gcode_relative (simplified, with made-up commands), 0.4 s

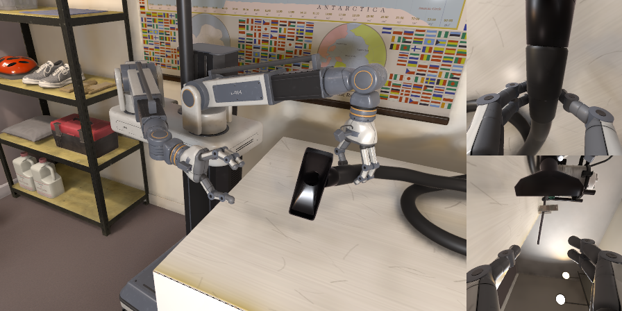R 377 503 139, 6 99 -8, -12 9 99, 75, tips 0 -47 146, 12 45 146, -12 45 146. L 127 707 114, 5 3 -100, -45 -89 -5, 39, tips 0 27 145, 12 -28 147, -12 -29 146. Camera 946 895 558, -74 -50 -45, -57 82 1

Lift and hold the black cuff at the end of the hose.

T1 G91 G1 X-31.6 Y27.2 Z-4.0 A-0.1 B0.0 C2.8 S74.7
T2 G91 G1 X48.8 Y-38.6 Z1.1 A-3.0 B2.4 C15.1 S23.7
